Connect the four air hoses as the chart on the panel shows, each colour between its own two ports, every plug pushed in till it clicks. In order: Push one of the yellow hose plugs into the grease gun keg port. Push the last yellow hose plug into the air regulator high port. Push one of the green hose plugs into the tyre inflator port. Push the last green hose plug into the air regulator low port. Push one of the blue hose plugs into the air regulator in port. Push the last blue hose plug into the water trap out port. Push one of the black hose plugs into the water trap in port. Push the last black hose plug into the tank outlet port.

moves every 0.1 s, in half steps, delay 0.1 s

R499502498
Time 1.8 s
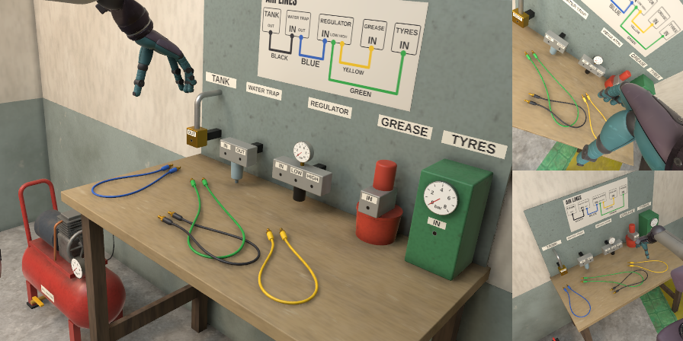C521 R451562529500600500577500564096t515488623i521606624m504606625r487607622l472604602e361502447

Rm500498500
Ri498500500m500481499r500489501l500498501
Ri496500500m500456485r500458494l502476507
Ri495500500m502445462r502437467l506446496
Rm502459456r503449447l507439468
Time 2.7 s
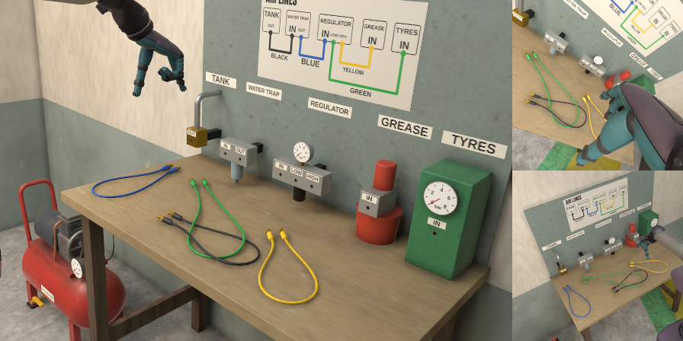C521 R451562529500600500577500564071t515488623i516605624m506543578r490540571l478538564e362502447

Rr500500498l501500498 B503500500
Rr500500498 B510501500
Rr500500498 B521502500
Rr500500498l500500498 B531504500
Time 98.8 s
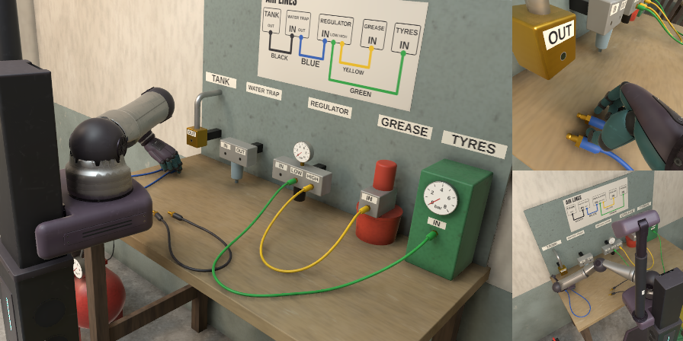C521 R436666673523591535583500444016t515525624i515569625m506543574r490540566l479539560e436588595

Rt501509498i501491498m500500497r500500497l501500497
Rt501509498i501491498m500500497r500500497l501500497
Rt500514496i501487496m500500497r500500497l501500498
Rt501517494i502484494m500500497r500500497l500500498
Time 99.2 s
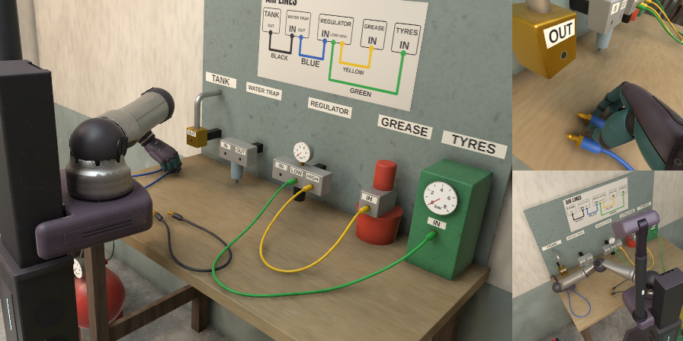C521 R436666673523591535583501444004t517533623i516560624m506543570r490540563l479539556e436589595

Rt500509497i501491497m500500497r500500497l500500498
Rt500506498i501494498m500500497r500500497l500500498
Rt499503499i500497499m500500497r500501497l500501498
Rm500500497l500501498
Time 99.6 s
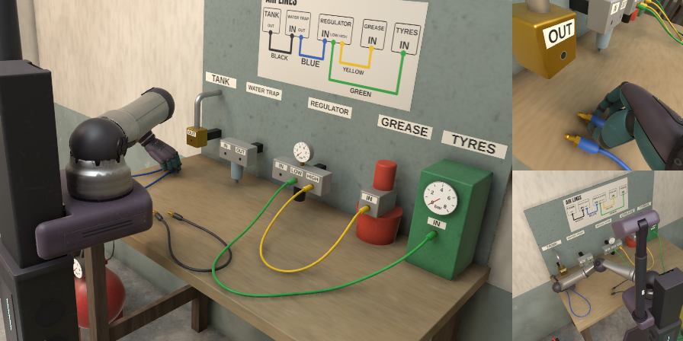C521 R436666673523591535583500444003t516534622i516560624m506543567r490540559l479539554e436589595

Rt500505499i501495499m500500497r500501498l500501498
Rt500508498i501492498m500501498
Rt500510498i501490497r499501499l500501499
Rt501512497i502488496m500501499r499501499l500501499
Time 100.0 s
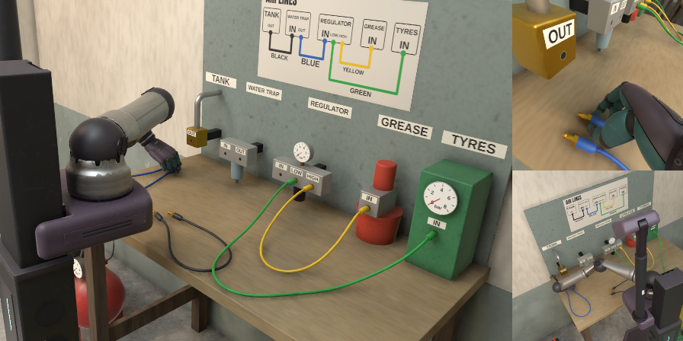C521 R436666673523591535583500444003t516534623i516560624m506544564r490541557l478541552e436589595

Rt501514496i503486495m500501499
Rt501516494i503484494r500501499
Rt501517494i503483494r500502499
Rt501518494i502482493
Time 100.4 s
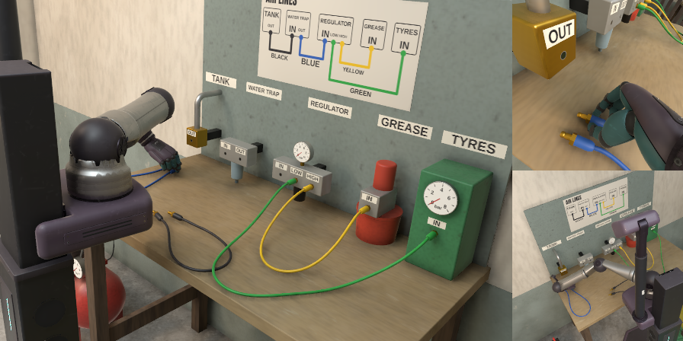C521 R436666673523591535583501444003t516534623i517560624m506545563r490542556l478542551e436589595

hold
hold
hold
hold
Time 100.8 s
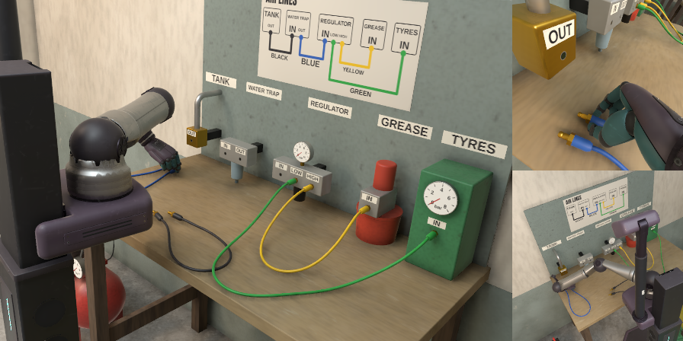C521 R436666673523591535583501444003t516534623i516559624m506545562r490543556l478542551e436589595

hold
hold
hold
hold
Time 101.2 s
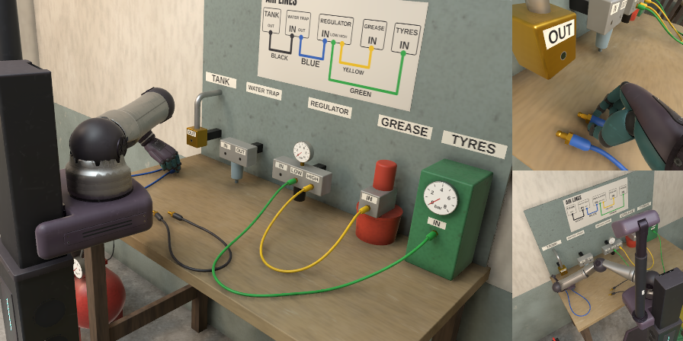C521 R436666673523591535583501444003t516534623i516559624m506545562r490543556l478542551e436589595

hold
hold
hold
hold
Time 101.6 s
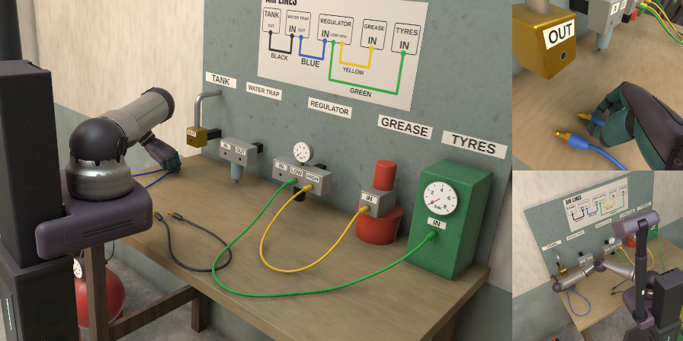C521 R436666673523591535583501444003t516534623i516559624m506545562r490543556l478542551e436589595

hold
hold
hold
hold
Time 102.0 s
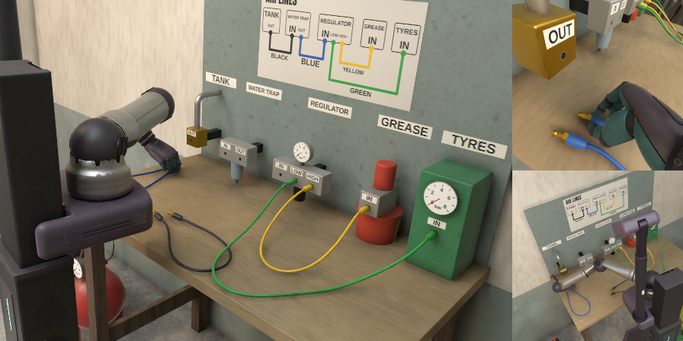C521 R436666673523591535583501444003t516534623i516559624m506545562r490543556l478542551e436589595

hold
hold
hold
hold
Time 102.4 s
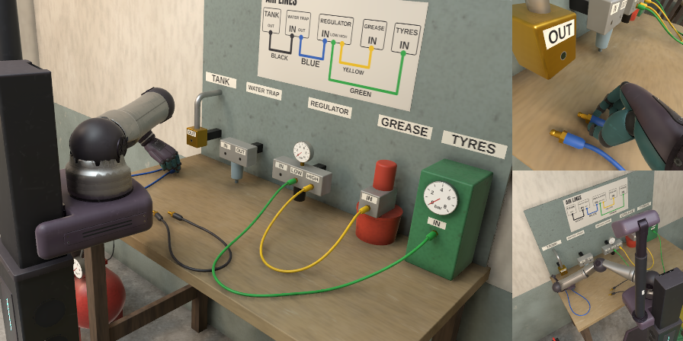C521 R436666673523591535583501444003t516534623i516559624m506545562r490543556l478542551e436589595

hold
hold
hold
hold
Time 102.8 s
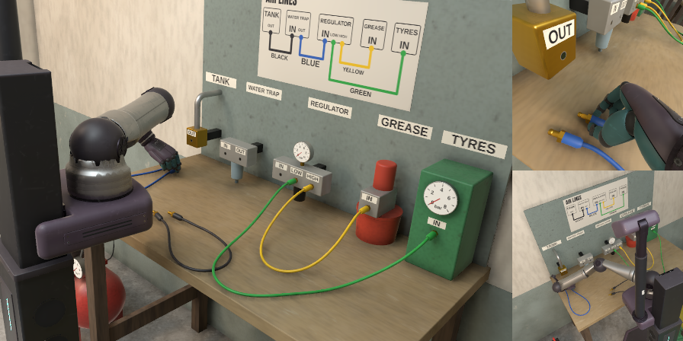C521 R436666673523591535583501444003t516534623i516559624m506545562r490543556l478542551e436589595

hold
Rt500510497i501491497
Rt499500500i500499500
Rt500498500i500502500
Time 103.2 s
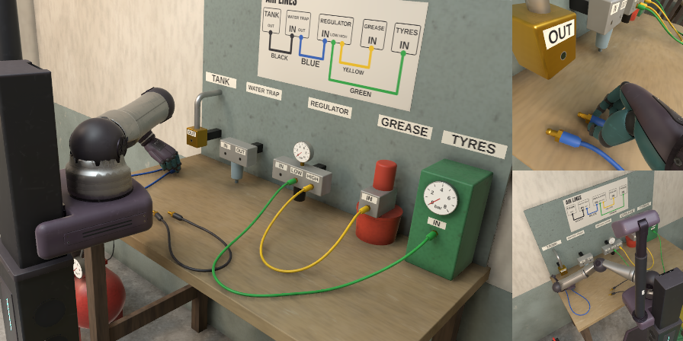C521 R436666673523591535583501444003t516534623i516560624m506545562r490543556l478542551e436589595

Rt500496500i500504500
Rt500496500
Ri500503500
Rt500497500
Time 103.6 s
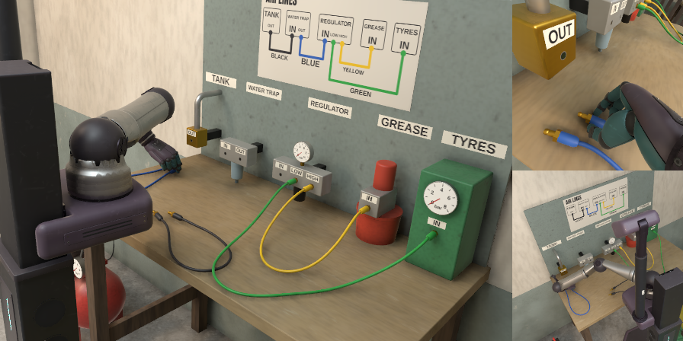C521 R436666673523591535583501444008t516531623i516563624m506545562r490543556l478542551e436589595

Rt500497500i500502500
hold
Rt499497501i499502501
hold
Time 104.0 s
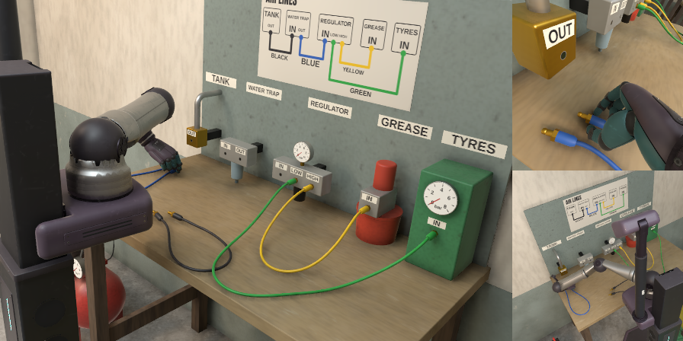C521 R436666673523591535583500444010t517530623i516564624m506545562r490543556l478542551e436589595

Ri499502501
hold
Ri500503500
Rt499499500
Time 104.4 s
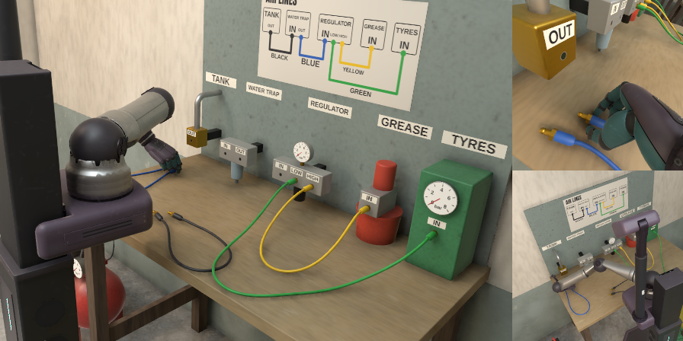C521 R436666673523591535583500444011t516529624i515564624m506545562r490543556l478542551e436589595

hold
hold
R496484491
R491470485
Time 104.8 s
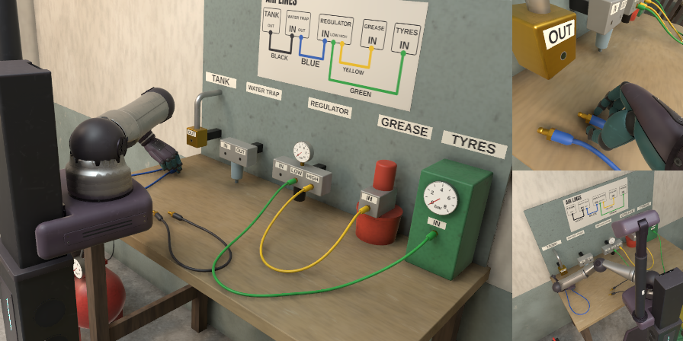C521 R436666673523591535583501444012t516529623i516566624m506545562r490543556l478542551e436589595

R488454481t499499500i500499500m500500501r500499501l500500501
R487448478t500499501i500500501m500499505r500498504l500499504
R488450481t500498501m500498507r500499503l500499503
R490458483i500501501m500497505r500498506l501498505
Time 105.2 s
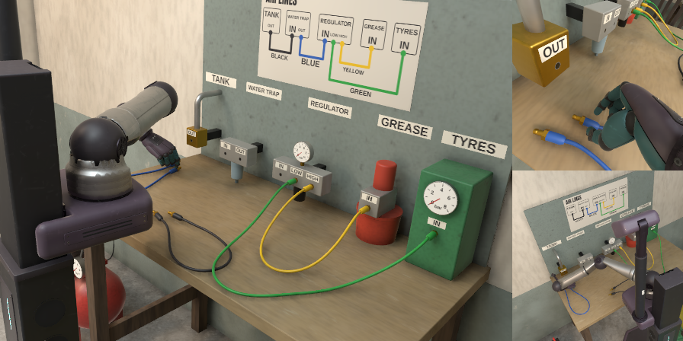C521 R434660671523591535583501444013t515527624i516567625m506544565r490542558l478541553e439584594

R493470486i500501500m500498504r500500504l500500503
Rm500499503r500500504l500500503
Rr500500502l500500502
Rm500501502r500500502
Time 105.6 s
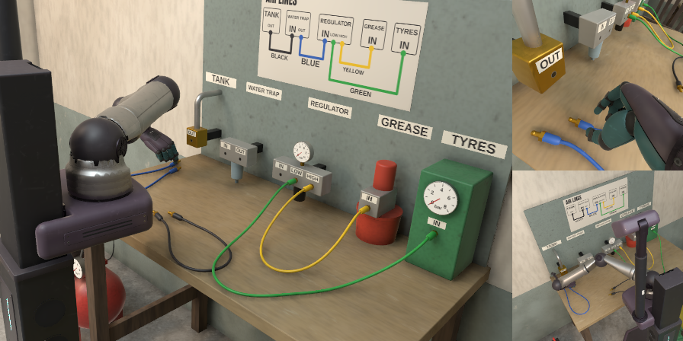C521 R434655669523591535583500444014t515526624i516568625m506542571r490541564l478540558e440580594

hold
Rm500501502r500500502l501500501
Rr500499501
Rr500499501
Rm500501501l500499501
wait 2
R506514501
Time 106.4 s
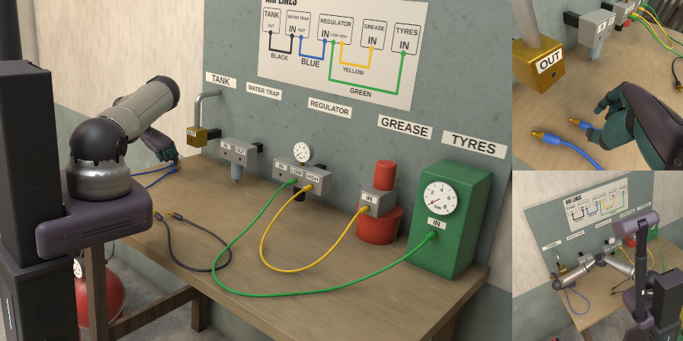C521 R434655669523591535583500444015t515526624i516568625m506543574r490540566l478539560e440580594

R511528507500502500500
R514538510
R514538512
R512536511
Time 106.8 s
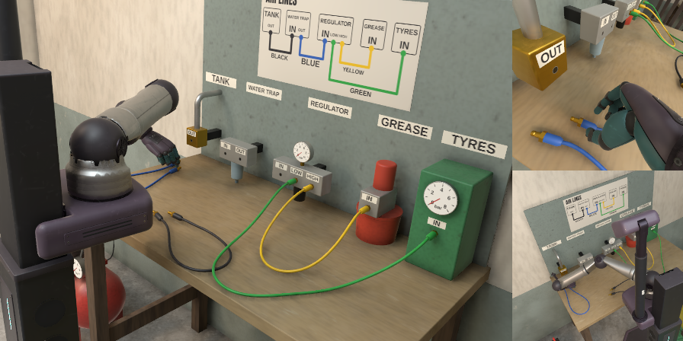C521 R435660670524591535582501443015t515526624i516568625m506543574r490540566l478539560e439583594

R510532509
R508526508
R505520505
R503512503
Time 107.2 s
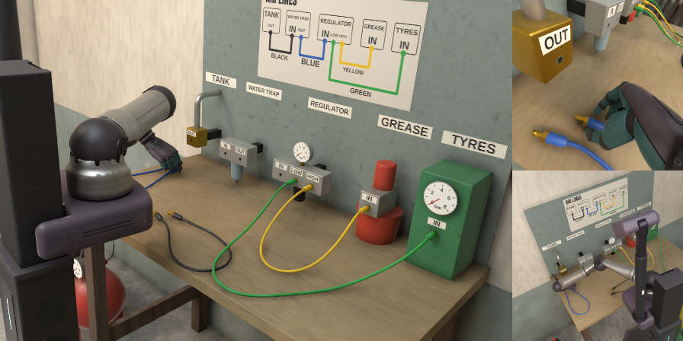C521 R437665672524591535582500443015t515526624i516568625m506543574r490540566l478539560e437587595

hold
hold
Rt499499500
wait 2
Rt500504500i500496500
hold
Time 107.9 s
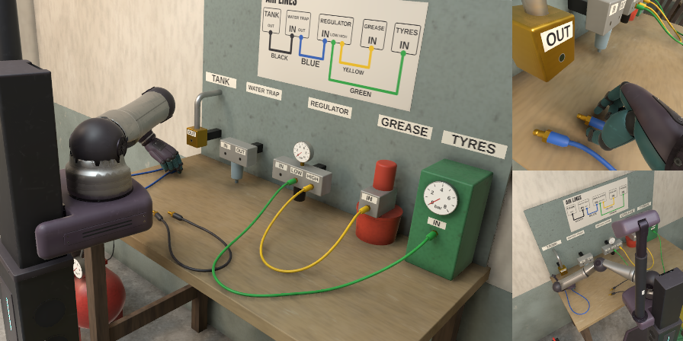C521 R437666673524591535582501443015t515526624i516568625m506543574r490540566l478539560e437588595

Ri500496500
Rt500505500i500496500
Ri500496500
Rt499505500i500495500
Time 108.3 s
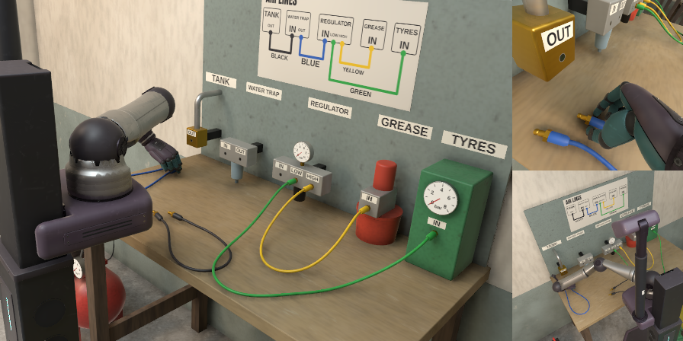C521 R437666673523591535582501443010t516528625i516564625m506543574r490540566l478539560e437588595

Rt499506500i500495500
Rt499506499i500495500
Rt499505499i500499500
Rt500511497i502492497m500500499r500500499l501500499
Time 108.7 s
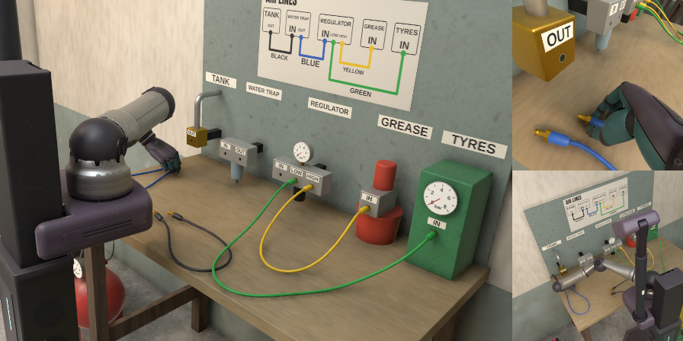C521 R437666673523591535582501443006t516531625i516559626m506543574r490540566l478539560e437588595

Rt501519494i503484494m500500497r500500497l501500497
R501496496t501525491i504477490
R501482496m500500497r500500497l501500497
R501462494m500500497r500500497l501500497
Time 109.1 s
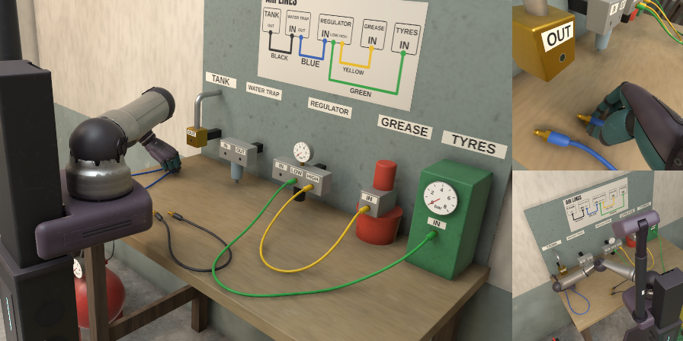C521 R437666673524591535582501443003t516533625i517558625m506544572r490540564l479539558e437588595

R504440491t502517494i502484494m500500497
R507418487498502500500t502511497i501490497m500500497r500500497l500500498
R512400485m500500497r500500497l500500498
R518386478498504501500i501489496m500500497l500500498
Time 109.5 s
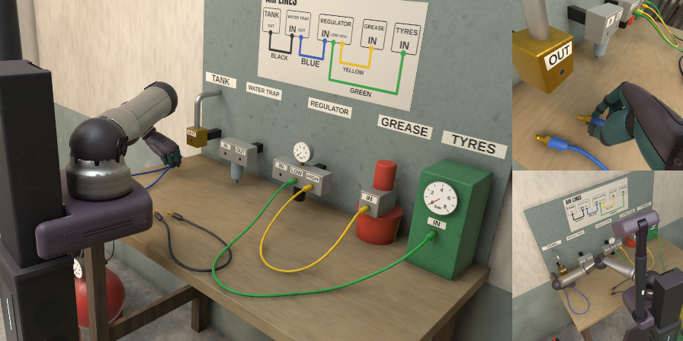C521 R437658672524591535582500443003t515533625i517558626m506544568r490540561l479539555e439583594

R527384466498504501500i501488496m500500497r500501498l500501498
R544394447498506501500
R565414424498506501500t502513496i501487495m500501498r500501499l500501499
R584440404498506501500m500501498r500501499l500501499
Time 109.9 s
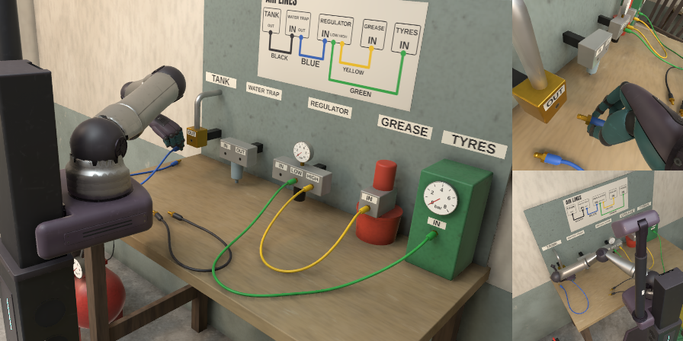C521 R443639666524591533581500441004t515533625i516558626m507544564r490540558l479540552e449568588

R599464387498506501500t502515495i502485494l500501499e602420423
R608482377498506501500t502517494i503484494r499501499l500501499e600426414
R611492371495506503500t502520493i503482493r499501499
R614496370495506503500t503522492i504480491r499501499l500501500
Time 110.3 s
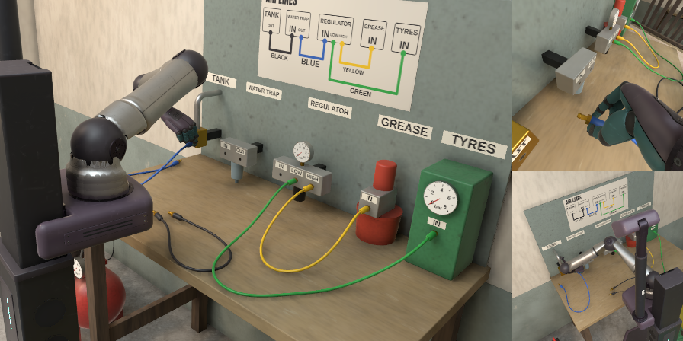C521 R456634652524592532579500439004t516533625i516558625m507545563r490541557l478541551e462558579

R612498369495508503500t503524491i504477490r500502499
R611498371
R611496371497508503500
R611496371e561460383
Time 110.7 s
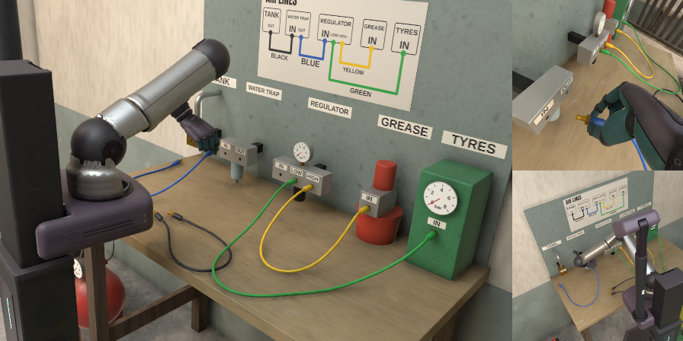C521 R474633632524593529577500437003t516533624i519558626m507545563r490543556l478542551e476549563

R611496371497506503500e553462379
R611498371496506501500t503517494i500483493e543466379
R610498375498506501500t503511497i499489496e532466380
R602502390498504501500i499489496e525474395
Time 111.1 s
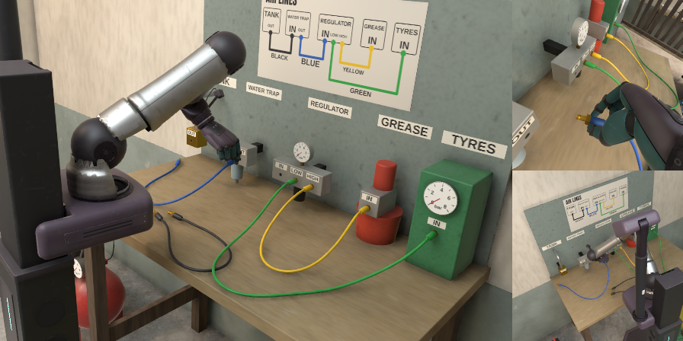C521 R492633612524593527575500434003t516533624i518558626m507545563r490543556l478542551e485542544

R594508414498504501500e521488417
R582518446
R569530478
R555534504
